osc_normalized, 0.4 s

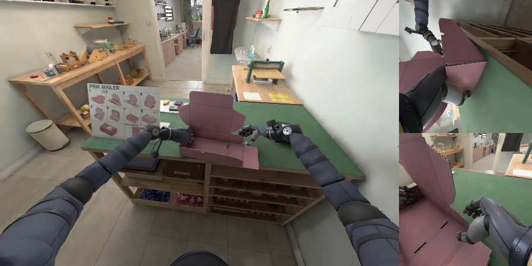R 644 -208 52, -5 64 -76, 99 15 6, 53, tips 15 14 125, 21 82 126, 4 83 125, -13 82 121, -27 84 109. L 662 90 25, 71 -16 -69, 21 98 0, 4, tips 15 -38 123, 19 -56 124, 3 -57 123, -12 -57 122, -28 -57 109. Base. Head 2 42. Camera 132 2 549, 74 3 -67, 3 -100 0

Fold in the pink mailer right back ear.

[-0.060, 0.012, -0.012, 0.024, 0.007, -0.250, 0.09, 0.000, 0.010, 0.001, 0.000, -0.030, 0.000, 0.000, -0.031, -0.001, 0.000, -0.036, 0.000, 0.000, -0.034, 0.000, 0.000, 0.000, 0.000, 0.000, 0.000, 0.000, 1.00, 0.000, 0.000, 0.000, 0.000, 0.000, 0.000, 0.000, 0.000, 0.000, 0.000, 0.000, 0.000, 0.000, 0.000, 0.000, 0.000, 0.000, 0.000, 0.000, 0.000]
